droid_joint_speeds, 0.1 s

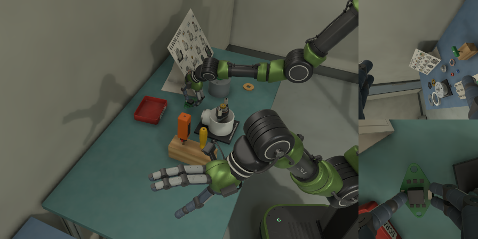R joints 15 21 62 -23 -43 -147, 644 -406 889, 6 -5 -100, -79 60 -8, 33, tips 0 -25 145, 12 25 147, -12 26 147. L joints 15 30 111 0 -109 0, 717 391 1312, 92 25 -32, -31 -8 -95, 126, tips 0 75 145, 12 -74 147, -12 -74 147. Torso joints 777. Base. Camera 698 749 1888, 0 -72 -70, -100 -1 0

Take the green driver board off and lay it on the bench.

[0.01, 0.16, -0.57, -0.26, 0.36, 0.33, 0.86, 0.000, 0.000, 0.000, 0.000, 0.000, 0.000, 0.000, 0.000, 0.000, 0.00, 0.00, 0.00, 0.00, 0.00, 0.00, 0.00, 0.000, 0.000, 0.000, 0.000, 0.000, 0.000, 0.000, 0.000, 0.000, 0.000, 0.000, 0.000, 0.00]
